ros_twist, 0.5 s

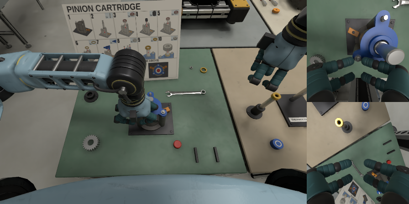R 371 -296 216, 1 1 -100, -86 51 0, 22, tips 19 -19 109, 19 19 109, -19 19 109, -19 -19 109. L 308 41 105, 0 0 -100, 0 -100 0, 12, tips 19 14 109, 19 -14 109, -19 -14 109, -19 14 109. Base. Camera 119 -3 544, 49 -1 -87, -3 -100 0

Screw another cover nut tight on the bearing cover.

right_twist: {linear: {x: 0.000, y: 0.000, z: 0.000}, angular: {x: 0.00, y: 0.00, z: 0.00}}
right_gripper: {position: 0.021}
right_thumb: {thumb_x: 0.000, thumb_y: 0.000, thumb_z: 0.000}
right_index: {index_x: 0.000, index_y: 0.000, index_z: 0.000}
right_middle: {middle_x: 0.000, middle_y: 0.000, middle_z: 0.000}
right_ring: {ring_x: 0.000, ring_y: 0.000, ring_z: 0.000}
left_twist: {linear: {x: 0.000, y: 0.002, z: -0.001}, angular: {x: 0.00, y: 0.00, z: -0.09}}
left_gripper: {position: 0.001}
left_thumb: {thumb_x: 0.000, thumb_y: -0.011, thumb_z: 0.000}
left_index: {index_x: 0.000, index_y: 0.014, index_z: 0.000}
left_middle: {middle_x: 0.000, middle_y: 0.012, middle_z: 0.001}
left_ring: {ring_x: 0.000, ring_y: -0.013, ring_z: 0.002}
cmd_vel: {linear: {x: 0.000, y: 0.000}, angular: {z: 0.000}}
